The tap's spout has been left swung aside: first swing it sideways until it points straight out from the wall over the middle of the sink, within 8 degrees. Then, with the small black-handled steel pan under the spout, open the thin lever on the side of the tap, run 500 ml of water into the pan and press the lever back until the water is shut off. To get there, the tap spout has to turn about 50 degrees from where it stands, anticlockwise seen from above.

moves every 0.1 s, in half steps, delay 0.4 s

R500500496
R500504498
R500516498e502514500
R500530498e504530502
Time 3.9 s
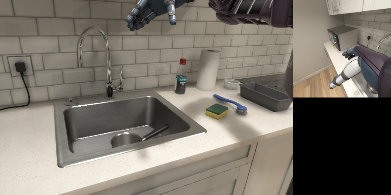C523 R500505364473568431408503539080t513490603i518589604m503590605r489590602l476588586e572495437

R500544498e502546500
R500554498e502554500
R500562496e502558500
R500558496e502554500
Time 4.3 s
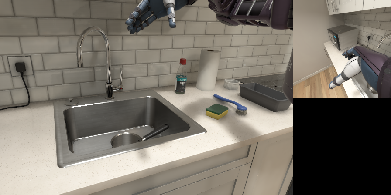C523 R500509364473568431408504539080t513490603i518589604m503590605r489590602l476588586e573498437

R500550496e502550500
R500544498e502544500
R502544498e504546500
R502542498e504542500
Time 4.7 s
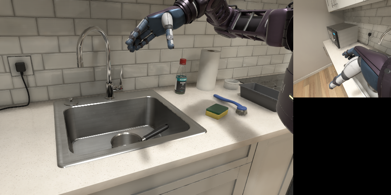C523 R500520364473568431408504539080t513490603i518589604m503590605r489590602l476588586e573509437

R500536496e502538502
R500532496e500536500
R500522496e500530502
hold
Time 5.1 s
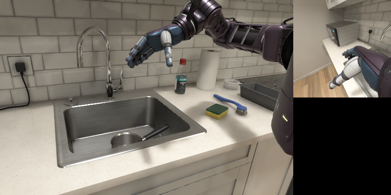C523 R500529364473567431408504539080t513490603i518589604m503590605r489590602l476588586e573518437

hold
hold
hold
hold
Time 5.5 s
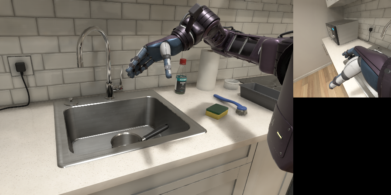C523 R500534364473567431408504539080t513490603i518589604m503590605r489590602l476588586e572524437

R484504518502508502500t500503501i500497501m500496500r500497500l500498501
R463508538504518502500t500507501i500492501m500498500r500494500l500496502
R447510557504526504500t500510503i500495502m500497501l500496502
R436510570505530506500t500502500i500498500m500496500r500496500l500499501
R433510581507534507500t500504500i500496500r500495500l500496502
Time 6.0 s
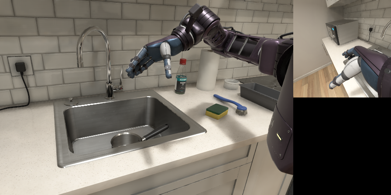C523 R499534366472568432409503541080t513490603i518589604m503589605r489589602l476587586e573524437

R435508582509536507500t500502499i500497499m500496499r500495500
R439506582509536507500t500503500i500497500m500495500l500498501
R442506584509534507500t500504500i500499500m500498500l500498501e490502497
R444506588509534507500t501518500i500490501m500494500
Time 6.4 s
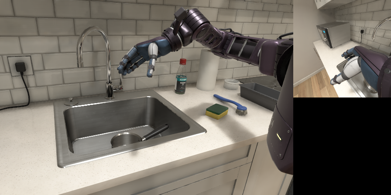C523 R489535378459568439417500555074t513497605i518583606m503585606r490584602l476584588e572526437

R446504587509536509500t500505500i500497500m500499500
R446506589507536509500t500496499i500501499m500499500
R446506587507536507500i500505499
R444506588507538507500t500493500
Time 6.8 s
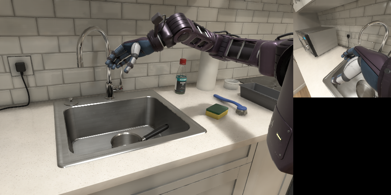C523 R476537396444569455432493573066t513501605i518579606m503580605r490579602l476581589e570527436

R444506586509538507500t500497500
R443510582507538507500e456508484
R443512580507538507500e452508480
R440514570507538509500e443514473
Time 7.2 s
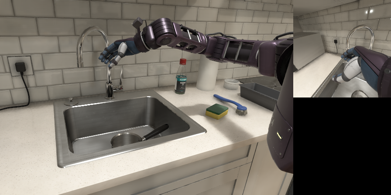C523 R463538418430568476456485588065t513501604i518578605m503579605r490579602l476580590e564530435

R438520562507538507500e432514464
R431526553507534507500e428514457
R428530543507526505500
R433532534504516504500
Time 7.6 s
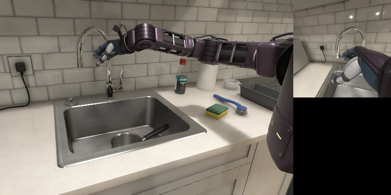C523 R452541435424565498480480596066t513500604i518578605m503579605r490579602l476580590e554532431

R442528528
R456520520
R469512513
R484504505
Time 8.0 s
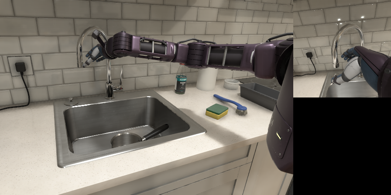C523 R439546445423562514498476597066t513500604i518578605m503579605r490579602l476580590e539535422

R494500499
hold
hold
hold
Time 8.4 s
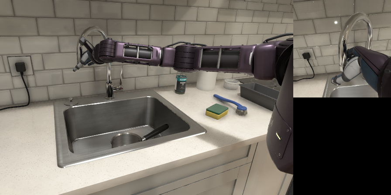C523 R431551450423562515499476597066t513500604i518578605m503579605r490579602l476580590e532535416

hold
hold
R501496494
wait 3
R504498498t500506500i500493500m500494500r500494500l500496502
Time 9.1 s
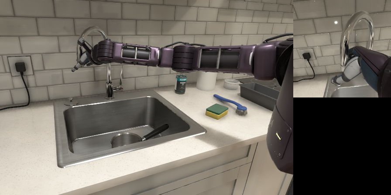C523 R430551450423562515500476597066t513500604i518578605m503579605r490579602l476580590e532535415

R506498497t500512500i500487500m500488500r500488500l500490502
R506498499t500512500i500487500m500488500r500488500l501490501
R506498499t500512500i500487500m500488500r500488500l500487500
R504498498500502500500t500511500i500488500m500488500r500488500l500489500
R504498498t500510500i500488500m500488500r500488500l500488500
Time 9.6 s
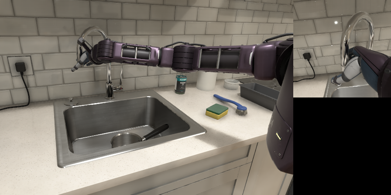C523 R431551450423562515500476597055t513505605i518572605m503574605r490574602l476575591e533535416

Rt500510500i500488500m500488500r500488500l500488500
R504498498t500510500i500495500m500490500l500490500
R512498495t500510500i500495500m500495500r500494500l500495500
R519498490500498500500t500504500i500500499m500496500r500496500l500497500
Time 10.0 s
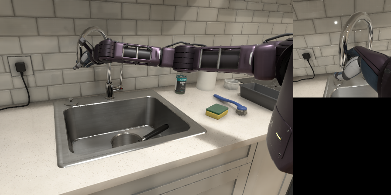C523 R431551450423562516500476597030t513517605i518558605m503560605r490560602l477562592e533535416

R533498485i500499500m500499500r500495500l500496500
R546498482500496500500t500505498i500496499m500497499r500495500l500495500e542504536
R562498480t501511496i500493498m500496498e560502545
R577498483500494500500t501514494i499492497m500495497e573502549
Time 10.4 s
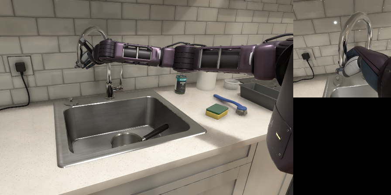C523 R433551449423562515500476597010t513528605i518551606m503550606r490550602l477551592e535536418

R585498488500494500500t501512496e579504547
R588498496500494500500t500510497i500495499m500497499r500498500l500499500e582502542
R587498504500494500500t499507498i500496499e584496538
R583498510t499505498
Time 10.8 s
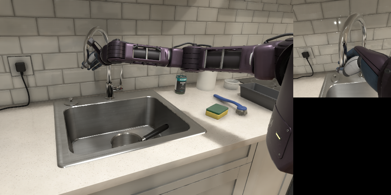C523 R445551446422562513497476597002t514532603i518547604m503547605r490545602l477546592e546537426

R569498512500496498500t499506498i500494498m500499500l500498500
R553498511500496498500t499505499
R535498507502496500500
R524498502t499504499i499496499
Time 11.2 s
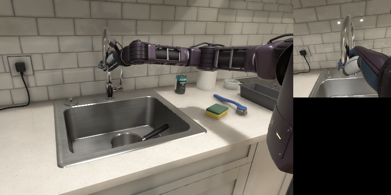C523 R462551447422561511494476597000t514536602i517546604m503544604r490543602l476545592e563536434

R514498497t499503499i499497499
Rt499501500i500497500m500501501
Rt498499500i500497500
Rt498498500i500497499
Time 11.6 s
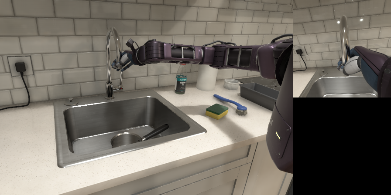C523 R470551449422562509492476597000t514536603i518546604m503544604r490543602l476544592e572535436

Rt498497500i500497499m500501500
R501500492t499500500i500498499
R501504494t501502500i500501501m500499500
R499516494t501500500i500503500m500502500r500502500l500502500
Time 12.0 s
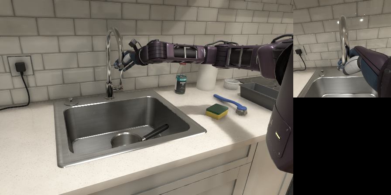C523 R471551450422562509492476597000t513534603i518548605m503545605r490543602l476544592e573535436

R499536494t501497500i500504500m500504500r500505500l500505500
R506560497500500496500t500488500i500509499m500511500r500516500l500513500
R516582504495496488500t500476501i500519500m500521501r500526500l500520501
R531592511494494480500t499466501i500533499m500533501r500532500l498531498e522506502
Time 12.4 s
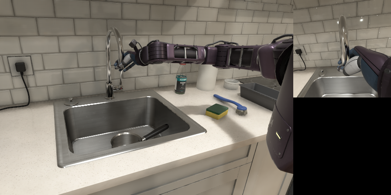C523 R471553449422562509492476597002t513533603i518551605m503546604r490544602l476545592e573536436

R543594510493492473500t499472501i500525500m500528501r500525500l500525497
R553588507495490468500i500514500m500519500r500517499l500518495
R556588501497488464500t500492499i500504500m500508499r500509499l502509496
R558586499499486464500
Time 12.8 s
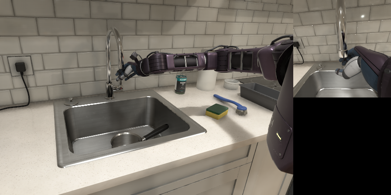C523 R475570450428569504487480597055t513506605i518576606m503572606r489573603l475571592e576539436

R560584494499486464500t500498500
R562584492499484464500
R561584490499484466500
R562584492499484466500
